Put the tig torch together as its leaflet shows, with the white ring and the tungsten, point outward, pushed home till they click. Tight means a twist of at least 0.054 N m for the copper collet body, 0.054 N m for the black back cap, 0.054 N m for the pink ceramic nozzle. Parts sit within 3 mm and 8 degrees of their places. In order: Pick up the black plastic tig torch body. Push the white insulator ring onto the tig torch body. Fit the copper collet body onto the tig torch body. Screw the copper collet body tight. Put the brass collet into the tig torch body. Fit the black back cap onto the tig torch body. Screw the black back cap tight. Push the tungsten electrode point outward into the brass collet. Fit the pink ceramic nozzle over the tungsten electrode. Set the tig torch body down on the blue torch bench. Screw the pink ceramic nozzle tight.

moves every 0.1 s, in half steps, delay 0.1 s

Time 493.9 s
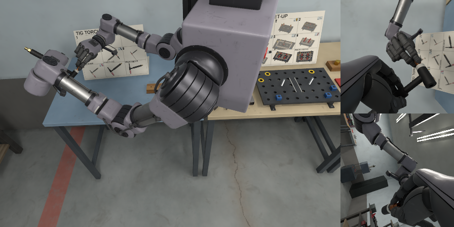C551 R390650441435546439519433428000t512539624i521557626m505547621r488542556l472539551e488644460 L372641434448560561451537421015t515470624i522440625m505440625r488441622l470445609e454648363

Rt509526489i498479491m500500501
Rt508529486i498478490m500497499 Lr499504499
Rt507532484i498476489m500495498 Lr499504498
Rt505524489i498481492m500497498 Lr499504498
Rt501508497i499494498m500499499 Lr499504499
Rt499499500i500501500m500501500 Lr499503499
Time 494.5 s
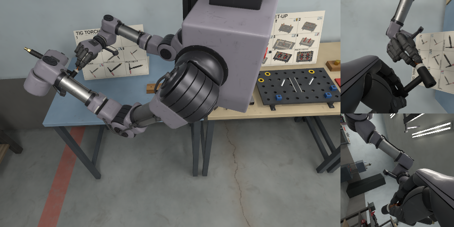C551 R390650442435546439515430430000t516539624i521557627m505548622r488543555l472540551e489645460 L372641434448560561451537421015t515470624i522440625m505440625r488441621l470445609e454648363

Rt499499500m500501500 Lr499504499
Rt499499500m500502501
Ri500500499
Rt500498499i500502499m500505500
Rt500494499i501506499m500512501r500499503l500499503
Rt500491500i501507499m500517502r500499505l500499504 Lr499504498
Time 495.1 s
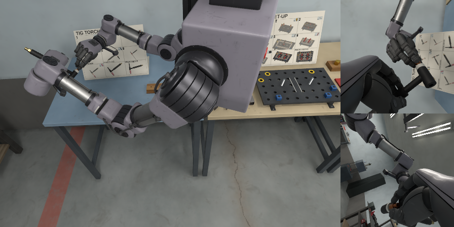C551 R390649442435546440515430430006t515535624i522561626m505551622r488543555l472540551e489645460 L372641434448560561451537421015t515470624i522440625m505440625r488441622l470445609e454648363

Rt500494500i500504499m500511502r500499505l500499505 Lr499505498
Rt500499501i500500499m500504502r500499506l500499505 Lt505461481r499504498
R501502498502498501500i500498500r500499505l500499504 Lr499504499
R501502498502498504500r500499504l500499503 Lr499504499
R501502498506498509500 Lr499504499
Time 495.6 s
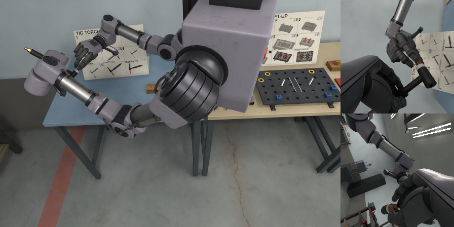C551 R390650441435546439516431430020t515529624i522565625m505564626r489541564l473538558e489645460 L372641434448560561451537421015t515470624i522440625m505440625r488441622l470445609e454648363

R503502499509496511500r500500501
R502500501509496508500r500500501
R501498503509496508500
R500500500511496512500 Lr499504498
R501500498517494518500 Lr499504498
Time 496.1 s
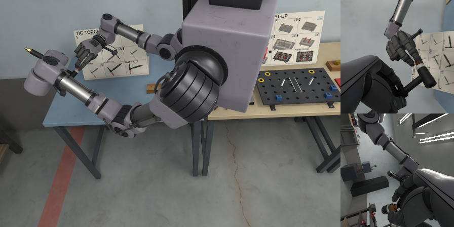C551 R390650442433545441524438425019t515530625i522564625m505564626r489540566l473538559e488644460 L372641434448560561451537421015t515470624i522440625m505440625r488441622l470445609e454648363

R501500498529490529500 Lr499504498
R500500500538488540500 Lr499503499
R501502498549484554500
R504504498556482561500
R503504499553484561500 Lr499504499
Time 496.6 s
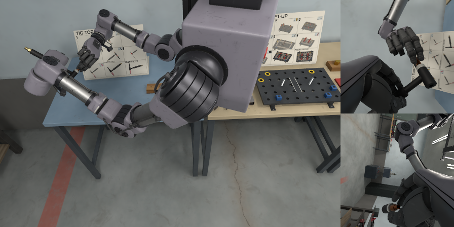C551 R390650441423537448550483415019t515530625i522564625m505564626r489540566l473538559e487643458 L372641434448560561451537421015t515470624i522440625m505440625r488441621l470445609e454648363

R500502500550486559500 Lr499504499
R500502500542488549500 Lr499504499
R500502500529490536500
R500502500514494519500 Lr499504499
Lr499504498
